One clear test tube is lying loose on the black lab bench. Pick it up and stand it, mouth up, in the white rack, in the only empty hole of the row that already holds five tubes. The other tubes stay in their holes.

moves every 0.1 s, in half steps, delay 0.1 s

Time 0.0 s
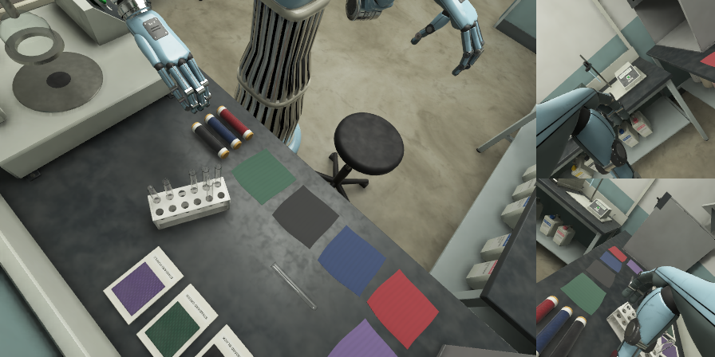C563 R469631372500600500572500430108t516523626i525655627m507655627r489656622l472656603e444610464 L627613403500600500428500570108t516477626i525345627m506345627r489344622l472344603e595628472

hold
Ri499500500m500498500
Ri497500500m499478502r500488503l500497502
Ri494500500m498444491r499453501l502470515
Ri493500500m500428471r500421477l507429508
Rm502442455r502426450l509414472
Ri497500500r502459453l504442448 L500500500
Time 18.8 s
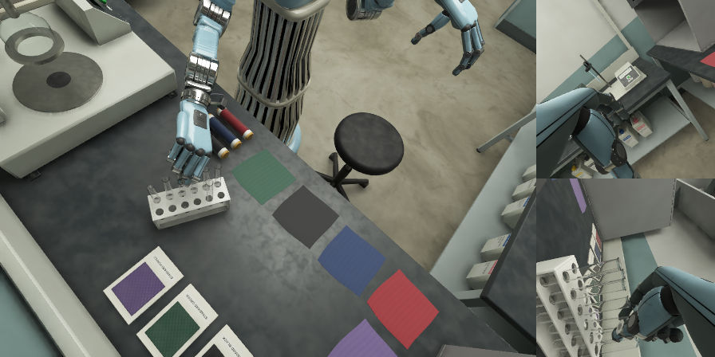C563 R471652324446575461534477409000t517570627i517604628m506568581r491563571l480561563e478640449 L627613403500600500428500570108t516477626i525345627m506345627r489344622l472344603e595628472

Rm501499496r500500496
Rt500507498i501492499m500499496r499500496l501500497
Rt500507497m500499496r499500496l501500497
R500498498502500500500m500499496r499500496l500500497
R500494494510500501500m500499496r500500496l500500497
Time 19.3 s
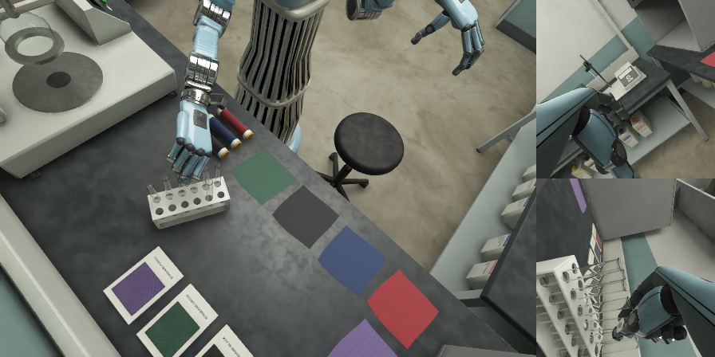C563 R471652324446575461534477409000t517573627i517601627m507569577r491562565l480561557e478640449 L627613403500600500428500570108t516477626i525345627m506345627r489344622l472344603e595628472

R501492488518500501500t499506498m500499496r500500496l500500497
R499492484522500502500
R499496484520500502500i501492498m500500496r499501497l500501497
R501500492512500501500
R500500498m501500496r499502498l500501498
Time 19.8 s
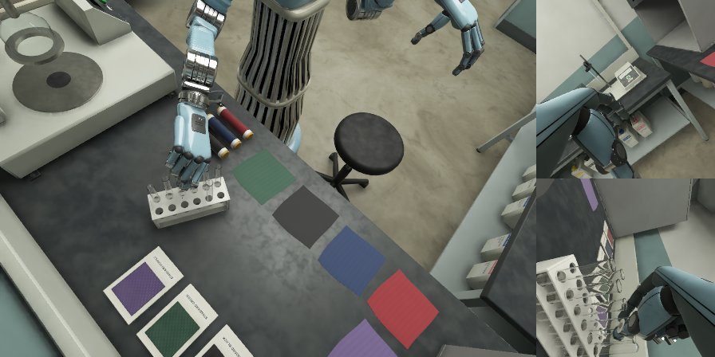C563 R470651321445579473534491406000t516573627i517600627m507568572r491562560l479561553e474636440 L627613403500600500428500570108t516477626i525345627m506345627r489344622l472344603e595628472

hold
R500498500500500500500t501507498m500500496r500502499
hold
hold
Rt500503499i501496499m500499500
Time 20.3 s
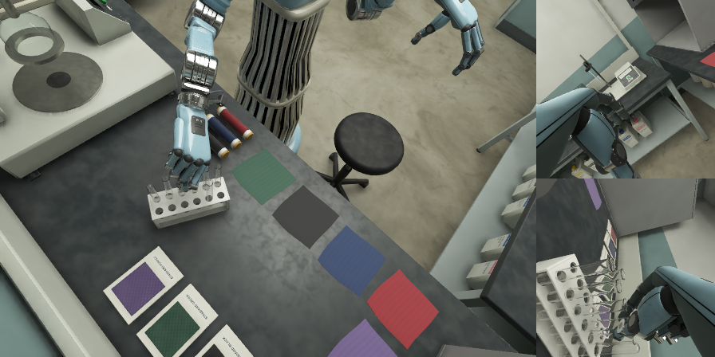C563 R470651321445580474534493406000t516573627i517600627m507569567r490564558l478563551e474636438 L627613403500600500428500570108t516477626i525345627m506345627r489344622l472344603e595628472

Rt499500500i500499500m500500501r500499500
Rt500498500i500502500
Rt500496501i499504500
Rt500493500i499512500m500500503r500500502l500500502
Rt499487500i499513500m500499508r500499505l502497505
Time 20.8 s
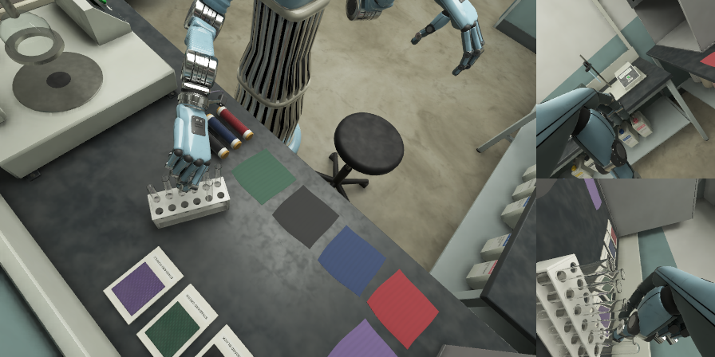C563 R470651321445580474534493406000t516570627i517603627m507569568r491563558l478562551e474636438 L627613403500600500428500570108t516477626i525345627m506345627r489344622l472344603e595628472

Rt500496500i500509500m500499510r500500510l502499507
Rm500500508l501500503
Rt500501500m500501505r500500505l501499504
Rt501503499m500501503r500500503l501499504
Rt500506498r500500503
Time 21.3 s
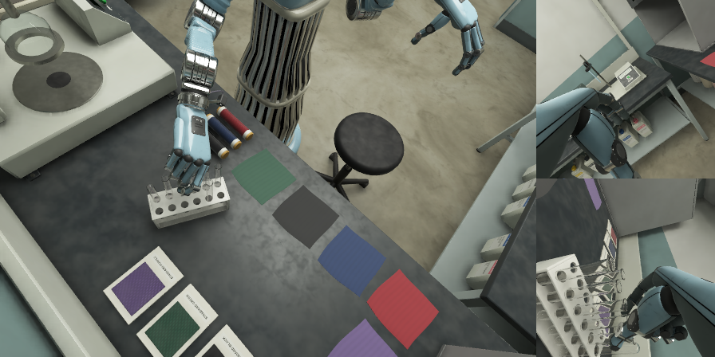C563 R470651321445580474534493406016t516560629i516615627m507570579r491563568l479561558e474636438 L627613403500600500428500570108t516477626i525345627m506345627r489344622l472344603e595628472

Rt499503498
Rt499501499r499501502l501501502
hold
hold
hold
R502488502
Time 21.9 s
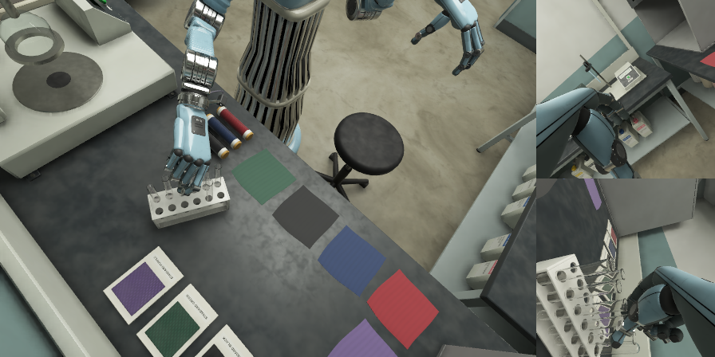C563 R470651321445580474534493406013t517563627i516615627m507570581r490563572l480561563e474636438 L627613403500600500428500570108t516477626i525345627m506345627r489344622l472344603e595628472

R502476502
R502462504
R505454512
R512452529e498498506
R518458546
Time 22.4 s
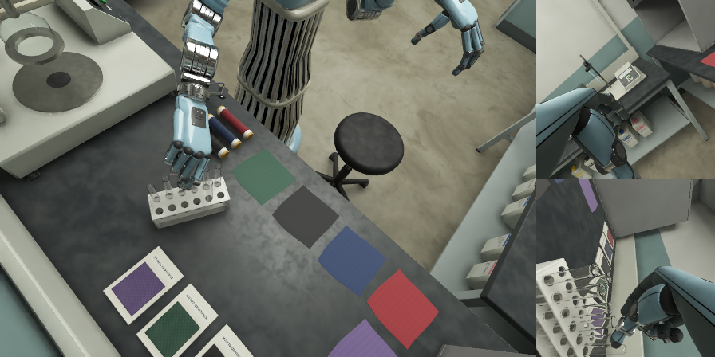C563 R471644322445580474534493406013t517563627i516615627m507570581r490563572l480561563e472635437 L627613403500600500428500570108t516477626i525345627m506345627r489344622l472344603e595628472

R525466558
R527476562
R524484552
R517492540
R510496521 L500500500
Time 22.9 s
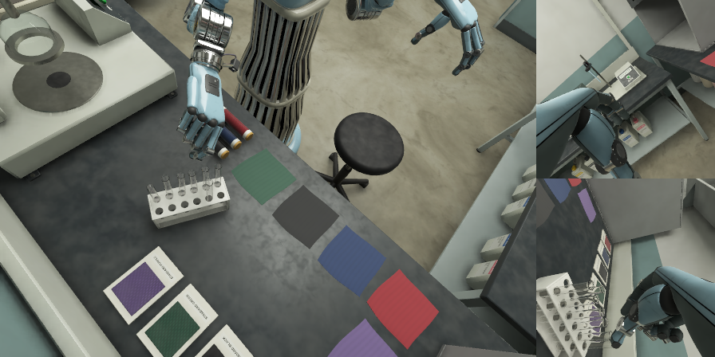C563 R477635336445579474534492406013t517563627i516615627m507570581r490563572l480561563e473636445 L627613403500600500428500570108t516477626i525345627m506345627r489344622l472344603e595628472

hold
R500500500
hold
hold
hold
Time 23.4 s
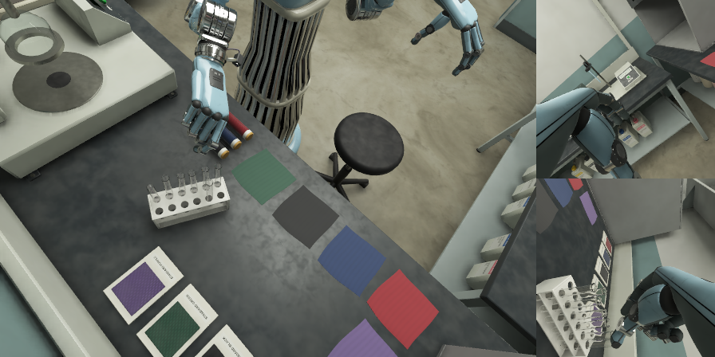C563 R479635338445580474534493406013t517563627i516615627m507570581r490563572l480561563e473637447 L627613403500600500428500570108t516477626i525345627m506345627r489344622l472344603e595628472

hold
hold
hold
hold
hold
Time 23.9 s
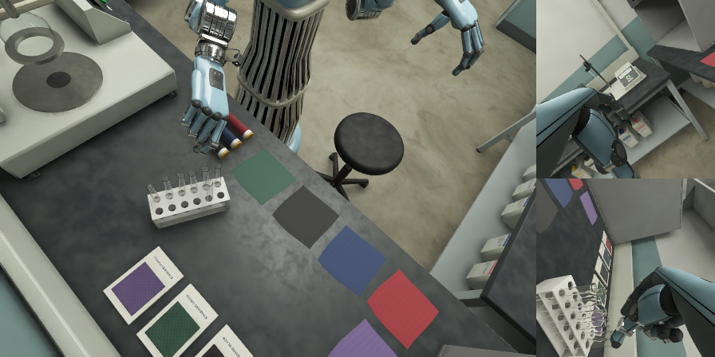C563 R478635339445580474534493406013t517563627i516615627m507570581r490563572l480561563e473637447 L627613403500600500428500570108t516477626i525345627m506345627r489344622l472344603e595628472

hold
hold
hold
hold
hold
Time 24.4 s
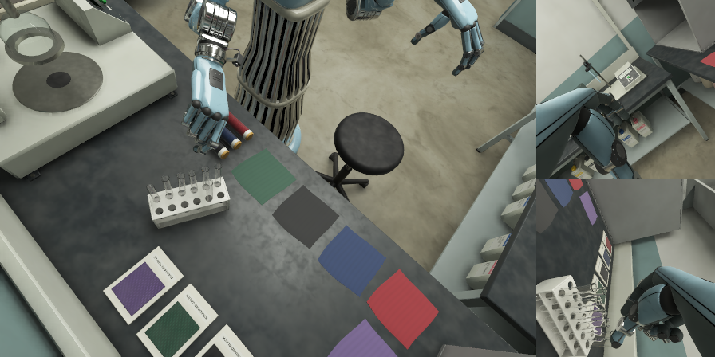C563 R478635339445580474534493406013t517563627i516615627m507570581r490563572l480561563e473637447 L627613403500600500428500570108t516477626i525345627m506345627r489344622l472344603e595628472

done
